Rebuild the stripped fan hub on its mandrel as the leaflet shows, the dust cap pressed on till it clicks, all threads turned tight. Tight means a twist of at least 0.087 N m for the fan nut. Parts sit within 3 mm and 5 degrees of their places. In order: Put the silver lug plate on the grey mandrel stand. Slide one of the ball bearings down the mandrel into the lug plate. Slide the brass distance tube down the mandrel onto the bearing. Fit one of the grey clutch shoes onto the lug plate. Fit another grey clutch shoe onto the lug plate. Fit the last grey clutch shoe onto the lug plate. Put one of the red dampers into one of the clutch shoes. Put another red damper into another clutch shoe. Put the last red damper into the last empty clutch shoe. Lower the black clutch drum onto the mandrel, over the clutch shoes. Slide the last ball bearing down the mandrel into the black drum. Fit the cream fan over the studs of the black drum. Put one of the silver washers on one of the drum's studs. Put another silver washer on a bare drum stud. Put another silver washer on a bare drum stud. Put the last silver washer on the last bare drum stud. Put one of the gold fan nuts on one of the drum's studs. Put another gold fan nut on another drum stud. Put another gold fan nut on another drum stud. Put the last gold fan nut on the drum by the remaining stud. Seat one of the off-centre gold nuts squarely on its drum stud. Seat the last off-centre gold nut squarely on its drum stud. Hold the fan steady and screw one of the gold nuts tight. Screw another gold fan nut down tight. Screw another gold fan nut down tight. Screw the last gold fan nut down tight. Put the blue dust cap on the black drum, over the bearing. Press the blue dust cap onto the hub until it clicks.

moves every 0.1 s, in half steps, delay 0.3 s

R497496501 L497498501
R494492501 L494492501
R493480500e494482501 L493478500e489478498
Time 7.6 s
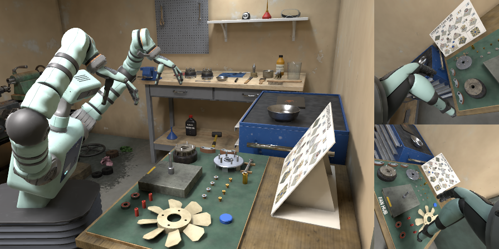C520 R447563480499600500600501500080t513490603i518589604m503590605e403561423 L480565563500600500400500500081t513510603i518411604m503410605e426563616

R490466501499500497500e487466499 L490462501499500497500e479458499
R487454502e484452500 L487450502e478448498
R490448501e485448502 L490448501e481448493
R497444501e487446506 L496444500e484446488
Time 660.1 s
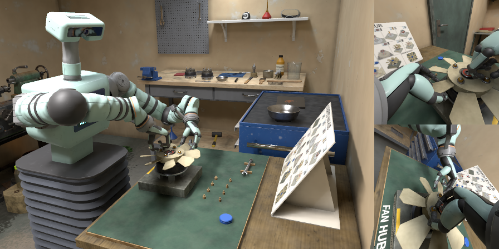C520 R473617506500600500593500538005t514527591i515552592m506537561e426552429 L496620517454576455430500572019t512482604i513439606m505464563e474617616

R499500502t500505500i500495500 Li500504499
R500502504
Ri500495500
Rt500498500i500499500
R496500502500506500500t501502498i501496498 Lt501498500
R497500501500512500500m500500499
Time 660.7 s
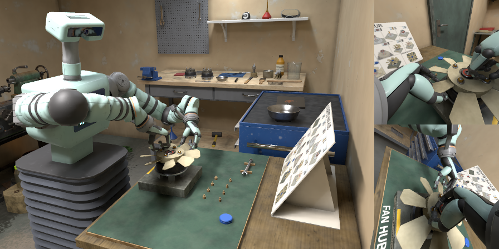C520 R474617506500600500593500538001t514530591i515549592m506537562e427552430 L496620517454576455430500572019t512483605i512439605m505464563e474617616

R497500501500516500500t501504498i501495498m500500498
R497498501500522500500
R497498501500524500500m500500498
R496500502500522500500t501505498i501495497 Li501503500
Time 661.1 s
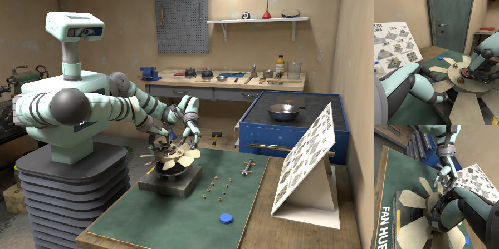C520 R474617506500600500594500533000t514530590i515548592m506537562e428552431 L496620517454576455430500572019t513483605i512439605m505464563e474617616

R494500501500522500500i501494497m500500498
R496500500500524500500t502506497 Lt500498499
R497500501500524500500t502507497i501493496
R497498501500522500500e512482522 Li500503499
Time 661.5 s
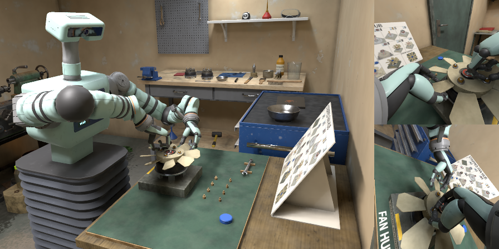C520 R474617506500600500599500517000t514530590i516548592m506537559e430551434 L496620517454576455430500572019t513483605i512439605m505464563e474617616

R497498501500522500500t503508496i501492495m500500499
R496500502500524500500
R496500502498524499500t503510496i502491495m500500499 Lt500499500
R497498501497522501500
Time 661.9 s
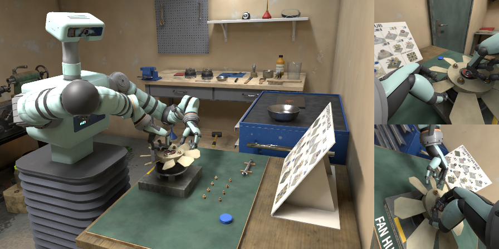C520 R473617506500600501600500499001t513530590i515548592m506537558e433548438 L496620517454576455430500572019t513482604i513439605m505464563e474617616

R497498501499522502500t504511495i502490494m500500499
R497500501500524500500
R497500501500524500500t504512494i502488494m500500499
R498500503500522500500 Lt500499501
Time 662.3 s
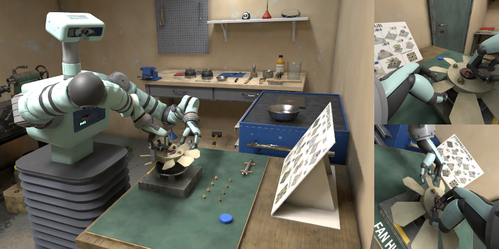C520 R473617506500600500598500482000t513530590i516548592m506537557e435544443 L496620517454576455430500572019t513482604i513439605m505464563e474617616

R498500503500514500500t504513493i502488493m500500499
hold
Rt505514492i502487492m500500498 Lt500498500i500502500
Rt504515492i501486491
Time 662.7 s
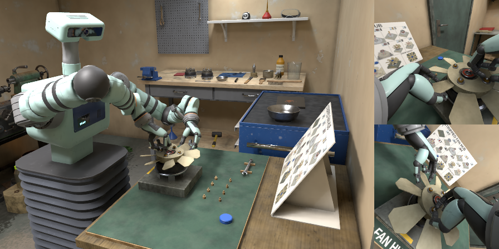C520 R473617506500600500594500465000t512530590i515548591m506537556e437541448 L496620517454576455430500572019t513483604i513439605m505464563e474617616

Rt503512494i500488493
R498496503t502504498i501496498m500500501
R497494501500496500500t501499500i501500500 Li500503500
R499494502500484500500t501498500i501502500 Lt500498499
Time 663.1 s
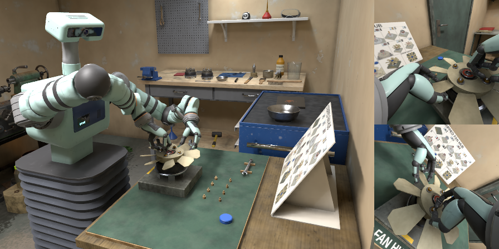C520 R473617506500600500593500462000t513530590i517548592m506537554e438541449 L496620517454576455430500572020t513483605i513439605m505464563e474617616

R498496503500466500500t500497500
R497496501500440500500t500497500i500503500
R498498499500420500500t501499500i499503500m500500503
R499498497500410500500m500500505
